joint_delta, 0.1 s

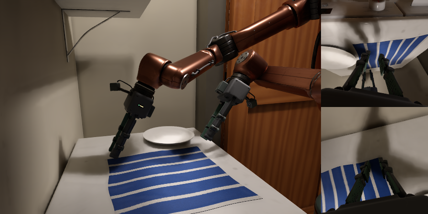R joints 58 30 -64 65 45 -58 48, 802 -182 42, 48 2 -88, 6 -100 0, 30. L joints 51 -2 -79 87 10 -104 75, 515 -151 72, 61 15 -78, 16 94 31, 30. Torso joints 516. Camera 800 416 290, -22 -95 -21, -97 23 -2

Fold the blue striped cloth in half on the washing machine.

L479499531481490582541500
